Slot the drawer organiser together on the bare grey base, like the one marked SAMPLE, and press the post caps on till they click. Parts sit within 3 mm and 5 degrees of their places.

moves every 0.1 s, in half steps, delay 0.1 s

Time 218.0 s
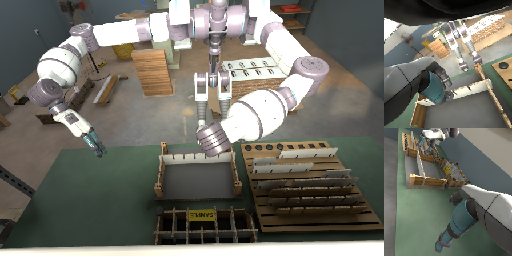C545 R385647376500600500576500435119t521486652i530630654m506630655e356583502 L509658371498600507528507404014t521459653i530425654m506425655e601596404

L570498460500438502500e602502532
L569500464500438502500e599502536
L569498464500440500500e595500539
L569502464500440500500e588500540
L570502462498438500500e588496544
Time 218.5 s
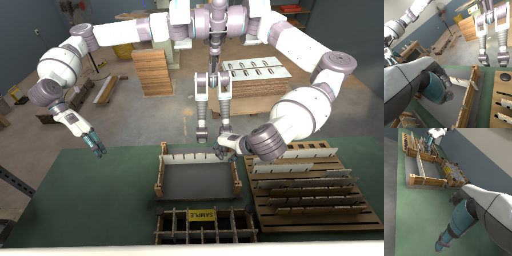C545 R385647376500600500576500435119t521486652i530630654m506630655e356583502 L528658361495600505576507435013t521459653i530426654m506425655e627596412

L570498462498438500500e583492547
L569500464500440502500e577492548
L570500462498440502500e571488547
L570502462498440500500e567486546
L567500463498440500500e561482545
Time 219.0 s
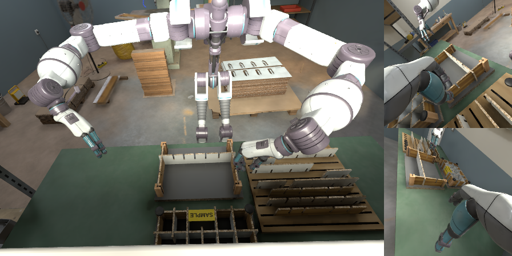C545 R385647376500600500576500435119t521486652i530630654m506630655e356583502 L548658349494600501600506493013t521459653i530426654m506425655e652593426

L567500463500438500500e555478544
L568498461498438500500e548474541
L567500463498440500500e540472536
L566502463498440500500e535468531
L568502461498440500500e528466525
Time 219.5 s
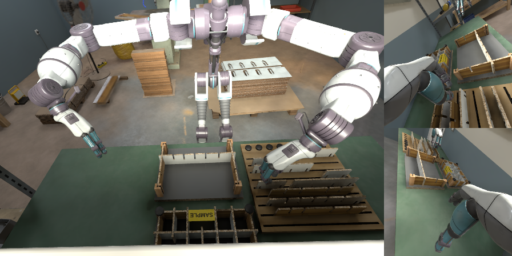C545 R385646376500600500576500435119t521486652i530630654m506630655e356583502 L564658339494600498590506543013t521459653i530426654m506425655e662588434

L568500461500438498500
L566496461500438498500
L567502463498440498500
L568502461498440498500
L568502461498438498500
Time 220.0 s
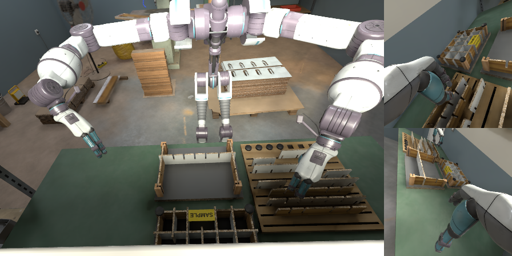C545 R385647376500600500576500435119t521486652i530630654m506630655e356583502 L583658328496600496552505585013t521459653i530426654m506425655e668580439

L571504458498438498500e495494495
L572512458498444498500e492498490
L559532464500460498500
L543554475501476496500
L523552484
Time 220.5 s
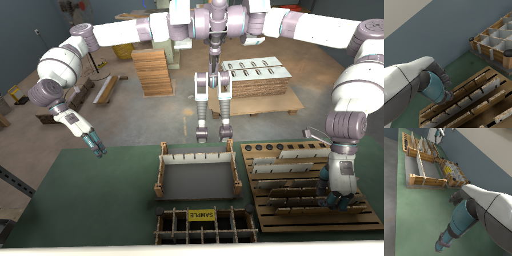C545 R385647376500600500576500435119t521486652i530630654m506630655e356583502 L602662317498600495502505600013t521459653i530426654m506425655e666582438

L507540495
L500522500
hold
hold
L500500500500500500500
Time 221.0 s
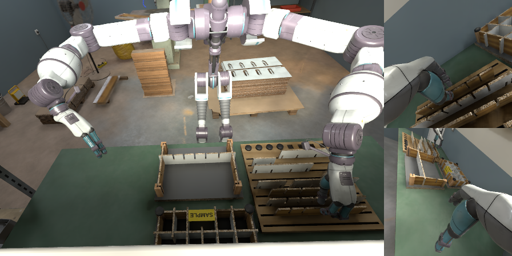C545 R385646376500600500576500435119t521486652i530630654m506630655e356583502 L604669316500600495500505600013t521459653i530426654m506425655e666585437

L500504500
L502516500
L502530500500498502500
L502536500e495510495
L500532500t500498500i500501500m500502500
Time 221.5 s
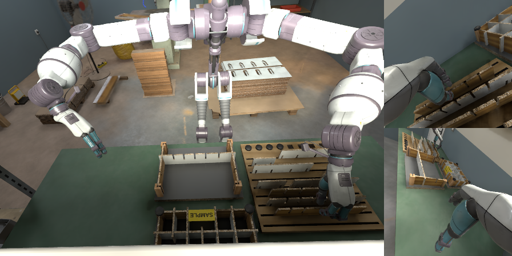C545 R385647376500600500576500435119t521486652i530630654m506630655e356583502 L604673316499600495499505600013t521459653i530426654m506425655e665587437

L498516500t500494500i500504500m500505500
Lm500505500
L500498500t500494500i500505500m500505500
Lt500495500i500505500m500506500
Lt500500499i500505500m500501499
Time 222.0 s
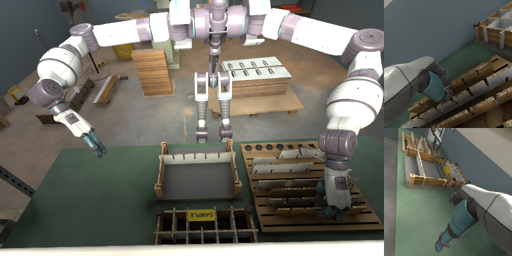C545 R385647376500600500576500435119t521486652i530630654m506630655e356583502 L604677316499600495499505600004t521454654i530430655m505430655e665588436

Lt500495498i500501499m500502499
Lt501490497i499503498m501502498
Lt501485495i499505497m501504498
hold
L500496500t501488496i500507498
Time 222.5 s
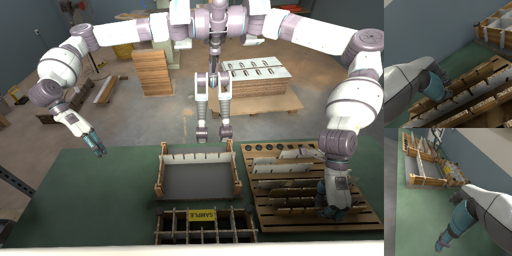C545 R385647376500600500576500435119t521486652i530630654m506630655e356583502 L604677316499600495499505600001t521453653i530431654m506431655e665588436

L500480500m500505498
L500458500
L500426500
L498402502e509454508
L483392505e504448503
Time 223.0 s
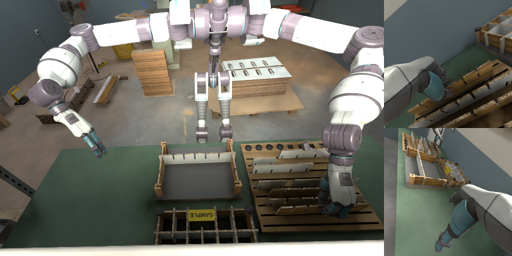C545 R385647376500600500576500435119t521486652i530630654m506630655e356583502 L604668316499600495499505600001t521453653i530431655m506431655e666585438

L460398507502500498500e495454495
L423434513506500499500e476468475
L390470515508500499500e457478458
L373494516508500499500e446488450
L373498516508500499500e440492447
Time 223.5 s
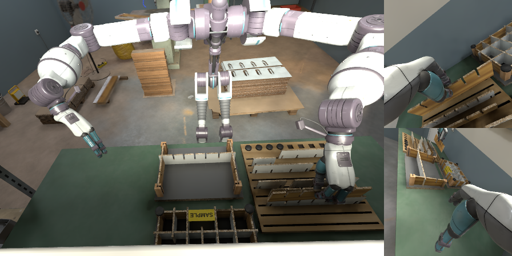C545 R386646377500600500576500435119t521486652i530630654m506630655e356583502 L589647319499600498499502600001t521453653i530431655m506431655e662574434

L374500520509500497500e435492446
L374500520509500497500e430494447
L375496518508500499500e424492448
L375500518510500500500e420492449
L375502518508502499500e415494450
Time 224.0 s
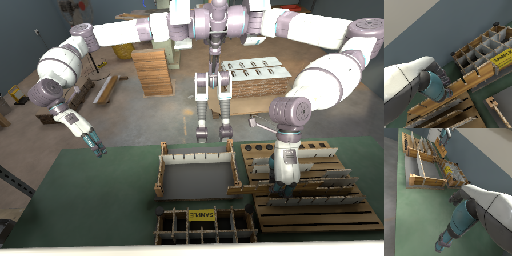C545 R385646376500600500576500435119t521486652i530630654m506630655e356583502 L555647325501600505498495600001t521453653i530431655m506431655e644572420

L374502520508502499500e413498454
L375498518508500499500e408496457
L374498520508500499500e401498460
L376500521506500499500e401502464
L379500519506500499500e402502470
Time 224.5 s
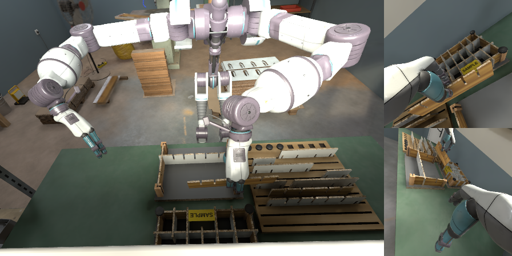C545 R385647376500600500576500435119t521486652i530630654m506630655e356583502 L521648331502599514499486599001t521453653i530431655m506431655e619571408

L395510518e413508476
L414512513502500500500e429508485
L446520509e453510492
L471520505
L491516503
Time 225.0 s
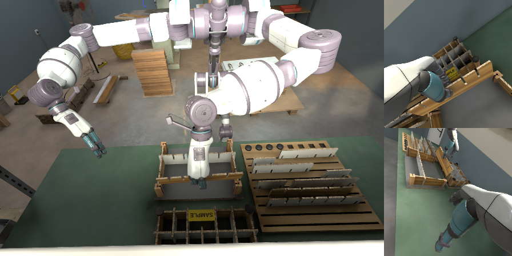C545 R385646376500600500576500435119t521486652i530630654m506630655e356583502 L495650335502599517499483599001t521453653i530431655m506431655e597573403

hold
hold
hold
hold
hold
L502506500496502501500
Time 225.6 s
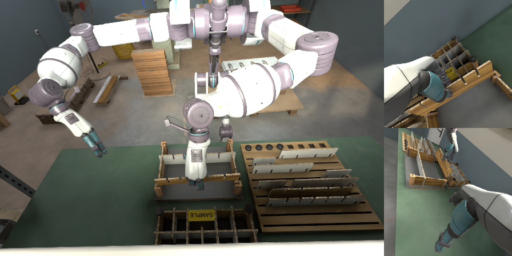C545 R385647376500600500576500435119t521486652i530630654m506630655e356583502 L494652336502599517499483599001t521453653i530431655m506431655e596574402

L502514502493504503500
L501516504495502503500
L500512502
L500508500
L500506500
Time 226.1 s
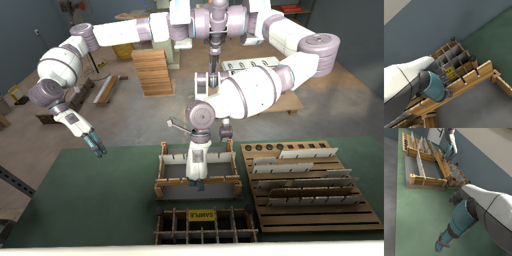C545 R386647376500600500576500435119t521486652i530630654m506630655e356583502 L494655336501599513500487599001t521453653i530431655m506431655e598576402

L500504498
L499502496
L499500494
L501500494
L500502498
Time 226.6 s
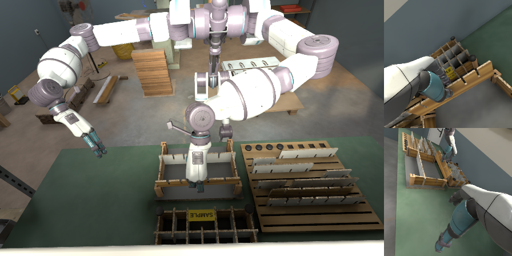C545 R385647376500600500576500435119t521486652i530630654m506630655e356583502 L494656335501599514500486599001t521453653i530431655m506431655e597577402

L499502504
hold
hold
hold
L500500502498500500500
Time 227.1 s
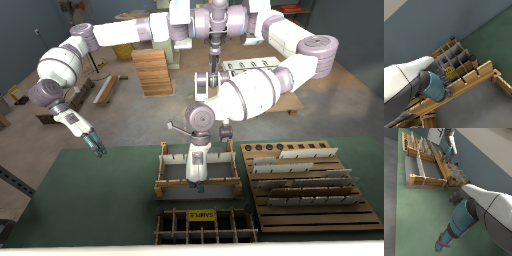C545 R385647376500600500576500435119t521486652i530630654m506630655e356583502 L494657335501599514500486599001t521453653i530431655m506431655e597577402

L499500504498498500500t501489497i500508497m500504498
L498500502498498500500
hold
L500502500
L500502500500500502500
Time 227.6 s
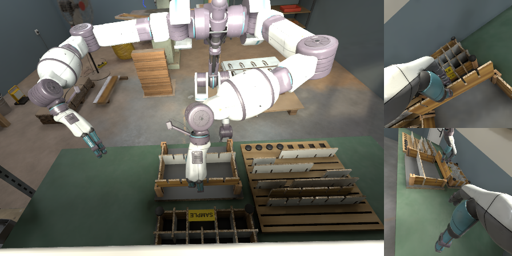C545 R385647376500600500576500435119t521486652i530630654m506630655e356583502 L494657336501599512500488599001t521453653i530432654m506431655e597577402

hold
L500500498500502500500
L500500498500504500500
L500500498
L500500500500500502500
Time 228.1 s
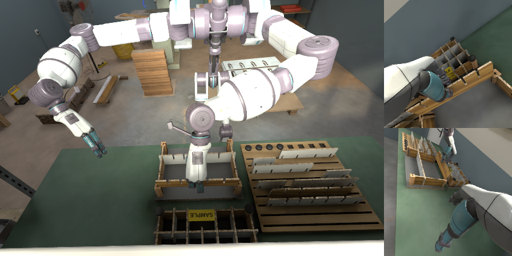C545 R385647376500600500576500435119t521486652i530630654m506630655e356583502 L494657335500599512501488599001t521453653i530432654m506431654e598578402

hold
L502502502
hold
L500500500
hold
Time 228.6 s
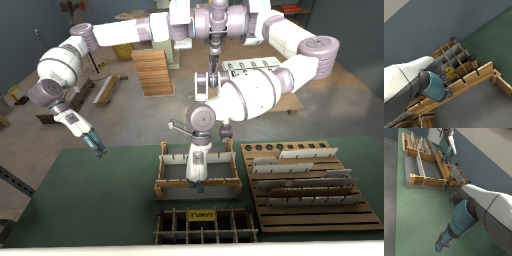C545 R385647376500600500576500435119t521486652i530630654m506630655e356583502 L494657335499599512501488599001t521453653i530432654m506431654e599578403

L500500500502498500500
L501498496506498501500e494494499
L499496492510500502500
L499494494
L500496498502500498500
